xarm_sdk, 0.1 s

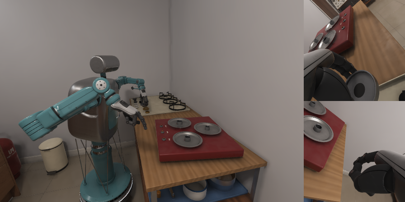R 403 -440 232, 0 0 -100, 99 -17 0, 0, tips 32 78 95, 29 110 121, 5 40 64. L 358 280 117, 0 1 -100, -51 86 1, 70, tips 15 -4 125, 21 -88 126, 4 -88 126. Base. Camera 557 -1002 529, -9 95 -29, 100 8 -5
right.set_servo_cartesian([402.7, -439.9, 232.3, 179.8, 0.1, 80.5])
right.set_gripper_position(0)
right.move_thumb(32.4, 77.8, 94.8)
right.move_index(29.4, 110.4, 120.8)
right.move_middle(5.3, 39.9, 64.0)
left.set_servo_cartesian([358.4, 279.9, 117.0, 179.6, 0.1, -149.4])
left.set_gripper_position(616)
left.move_thumb(15.1, -3.7, 124.9)
left.move_index(21.4, -88.2, 125.6)
left.move_middle(4.0, -88.3, 125.6)
base.move(0.0, 0.0, 0.0)

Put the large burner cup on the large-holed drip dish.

right.set_servo_cartesian([402.7, -440.0, 232.3, 179.8, 0.0, 80.5])
right.move_thumb(32.3, 77.8, 94.8)
right.move_index(29.3, 110.3, 120.9)
right.move_middle(5.3, 39.9, 63.9)
left.set_servo_cartesian([395.1, 238.8, 126.9, 179.5, 0.1, -147.3])
left.set_gripper_position(485)
left.move_thumb(16.0, -19.9, 124.7)
left.move_index(20.3, -77.7, 125.5)
left.move_middle(4.2, -83.3, 124.7)
base.move(0.0, 0.2, 0.0)
